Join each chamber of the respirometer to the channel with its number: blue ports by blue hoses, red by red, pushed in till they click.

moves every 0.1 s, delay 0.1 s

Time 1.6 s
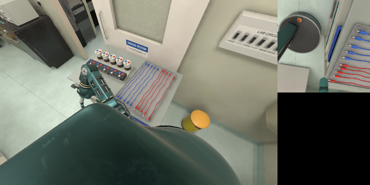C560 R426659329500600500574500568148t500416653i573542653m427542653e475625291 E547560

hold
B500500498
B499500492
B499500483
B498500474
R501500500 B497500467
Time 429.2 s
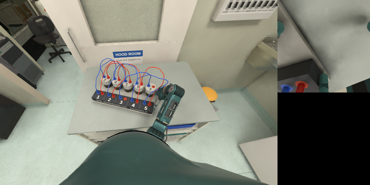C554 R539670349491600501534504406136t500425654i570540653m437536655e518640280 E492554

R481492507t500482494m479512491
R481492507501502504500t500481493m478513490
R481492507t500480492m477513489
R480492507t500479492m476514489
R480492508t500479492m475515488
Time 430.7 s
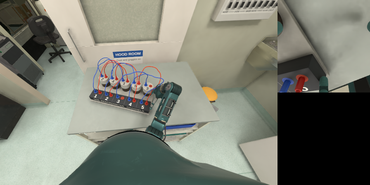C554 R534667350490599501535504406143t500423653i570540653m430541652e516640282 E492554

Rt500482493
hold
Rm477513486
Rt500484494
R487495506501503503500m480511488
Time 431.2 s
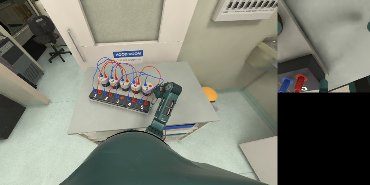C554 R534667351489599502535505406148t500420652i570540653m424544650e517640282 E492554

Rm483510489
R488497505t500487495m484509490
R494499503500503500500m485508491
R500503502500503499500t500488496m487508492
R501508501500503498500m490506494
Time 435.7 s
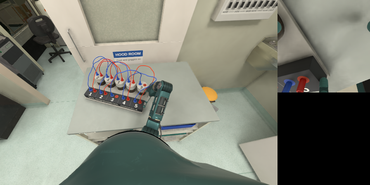C554 R523667354490599501532505405145t500421652i570540653m429541651e512641282 E492554

Rt500483493m480512489
R485495505
Rt500485494m482510490
Rm483510491
Rt500486495
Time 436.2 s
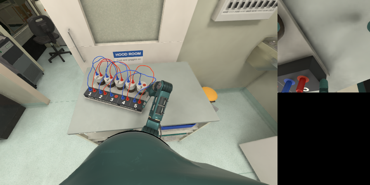C554 R523667354489599501532505405148t500420652i570540653m426543651e512641282 E492554

Rm485509492
Rt500487495m486508492
Rt500487496m487507493
Rm488507494
Rt500488496m489506494
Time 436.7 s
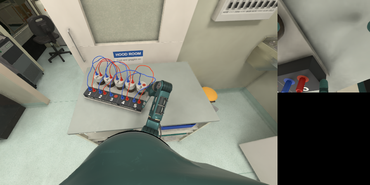C554 R523667354489599501532505405148t500419652i570540653m425543651e512641282 E492554

Rm490506494
R494498502m491505494
R498499500501501500500m492504494
R503501497501502499500m494503496
R508501495501502499500m497502498
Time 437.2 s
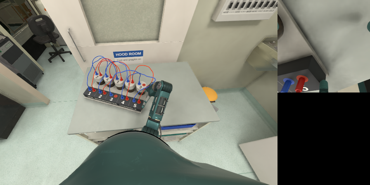C554 R523667354489599501532505405148t500417652i570540653m422545649e513641282 E492554

R515500489500501499500m503498501
R520498482500501499500t500506503m509495505
R520497476501500499500t500510504m510494505
R516497473502497498500t500510504
R507497471504494497500
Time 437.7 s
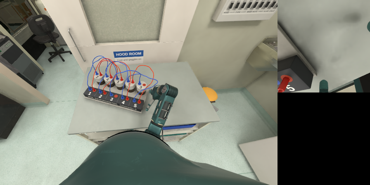C554 R532666344491600503531506405148t500415651i570540653m427542651e515643275 E492554

R497497470506491495500
R490498469507488494500t500501500
R489498468508487494500
R490499468508488494500
R490499469507489494500
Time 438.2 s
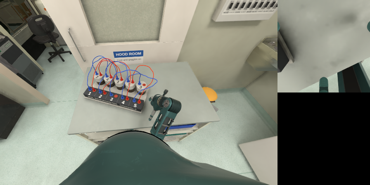C554 R530665328499599516549514414145t500419652i570540653m429541652e507649258 E492554

R489499469507489494500
R489499468507488494500
R487499472506489495500
R482499479504490497500
R476501489501492500500
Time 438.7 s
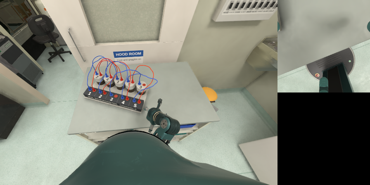C554 R523664313505596529567518428145t500419652i570540653m429541652e496650242 E492554

R472503499498495503500
R470503506496497504500
R469503507496498504500
R468502507
R468502506
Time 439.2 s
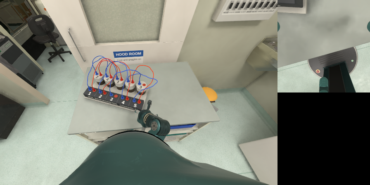C554 R509665312500597526572518433145t500419652i570540653m429541652e495650239 E492554

R472503506502501499500
R478503507503502498500
R484503508503502497500
R489503509
R491504509502501498500
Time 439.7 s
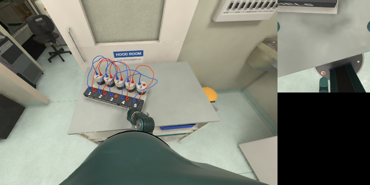C554 R496667317503596528571518432145t500419652i570540653m429541652e496649233 E492554

R492504510502501498500
R492504509502501498500
R492504509502501498500
R494503506502501499500
hold
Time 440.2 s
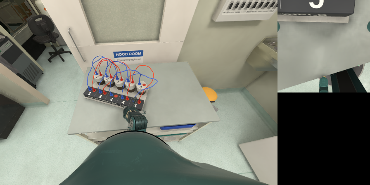C554 R491669322507595531570517431145t500419652i570540653m429541652e499650234 E492554

hold
hold
hold
hold
hold
Rm501499500
hold
Rm501499501
hold
Rm499500500
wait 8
Rm499501500
hold
hold
hold
Rm499501499
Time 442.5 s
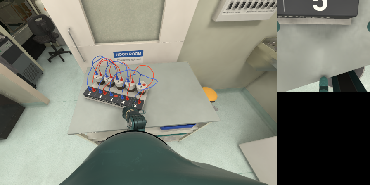C554 R491669322507595532570518431145t500419652i570540653m430541652e499650234 E492554

hold
hold
hold
hold
Rm501500500
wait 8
R500500501t500501500m501499500
R499502502t500506500i496498499m506496500
R499504503500501499500t500512500i491495499m511494500
R499505503t500511500i491495500m512493501
R499505504500501499500t500508500i490494500m513493501
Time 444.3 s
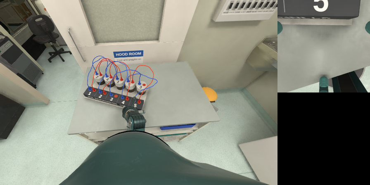C554 R491670323508595531570517431135t500425653i565538653m434538652e499650235 E492554

Rt500505500i489494500m513493501
Rt500504500i490494500m512493501
Rt500505500i490494500m511493501
Rt500506500i490494500m511494500
Rt500508500i490494500m510494500
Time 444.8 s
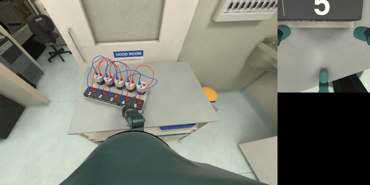C554 R490671324509595531569516430103t500436653i550529653m451528653e499650235 E492554

Rt500509500i490494498m510494496
Rt500509500i490494493m510494491
Rt500509500i490494489m509495490
Rt500510499i495497493m504498493
Rt500512493i496498493m503498493
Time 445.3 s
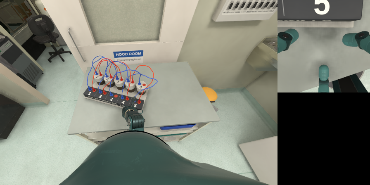C554 R490671324509595531569516430066t500450653i533519644m468518644e499650235 E492554

Rt500512489i497498495
Rt500509491m502499497
Rt500505493
hold
R500501503t500501500i498499499m502499499
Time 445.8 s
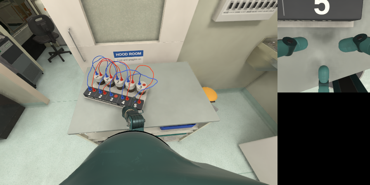C554 R490671324509595531569517430052t500465642i529517638m471517638e499650235 E492554

R501503507t500497503i501500500m500500501
R502504509t500501498m499500500
R503503509501499499500t500501497
R502501508t500502497
R502499507
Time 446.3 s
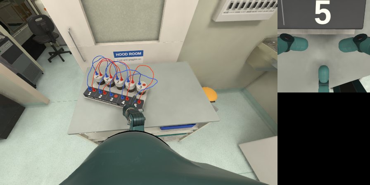C554 R491672327509594532570516430051t500466639i529517638m471517638e499650237 E492554

R502499506
R502499507
R503499509
R503498510501498500500
R504498511i502501501
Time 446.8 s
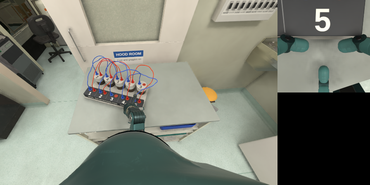C554 R492672330510594532570517430050t500467638i528516638m470517638e499650241 E492554

R505498512501497500500i503502502
R506500512501497500500
R506501512500497500500t500498501i504503503
R506501513500497499500i505503503
R506501515501497500500i507504503
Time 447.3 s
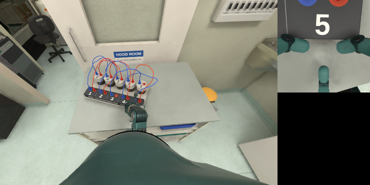C554 R494671333509593535572518433048t500467638i525515637m470517638e499650244 E492554

R507502516501497500500i509505504
R508502517t500496502i510506505
R508503518500498500500i512507507
R509502521501498500500i514508508
R510501522501498500500t500495503i515509508
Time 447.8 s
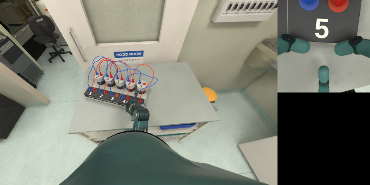C554 R495670335507593537576519438045t500468637i523513634m470517638e499650247 E492554

R510501524501498500500i517510509
R510500524501498499500t500495503i519511509
R510500524502498499500t500494503i521512509
R509499525502498500500i522513509
R509499524502498500500i524514509
